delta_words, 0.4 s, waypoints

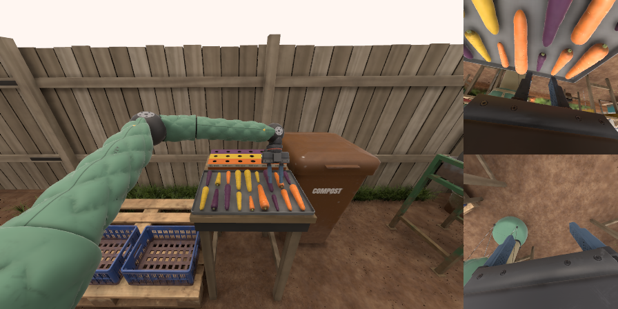R 665 205 140, 0 100 0, 98 0 -21, 110. L 187 407 539, 0 83 -55, 100 -1 -1, 35. Base. Head 12 27. Camera 499, 0 46 89, 100 0 0

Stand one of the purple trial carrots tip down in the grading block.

R right 0 L right 1 down 20 near 17 tipnear 2 ccw 1 B500500500
